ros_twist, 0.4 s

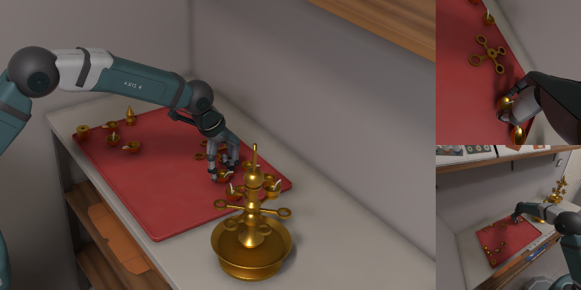R 665 -101 28, -22 -19 -96, 96 14 -24, 18, tips 15 24 124, 15 70 125, 6 44 72. Base. Camera -29 -1129 930, 46 70 -55, 83 -55 0

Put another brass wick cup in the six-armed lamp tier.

twist: {linear: {x: -0.018, y: -0.015, z: 0.055}, angular: {x: 0.00, y: 0.00, z: -0.03}}
gripper: {position: 0.002}
thumb: {thumb_x: 0.001, thumb_y: 0.009, thumb_z: -0.001}
index: {index_x: 0.001, index_y: -0.008, index_z: -0.001}
middle: {middle_x: 0.000, middle_y: 0.000, middle_z: -0.011}
cmd_vel: {linear: {x: 0.000, y: 0.000}, angular: {z: 0.000}}
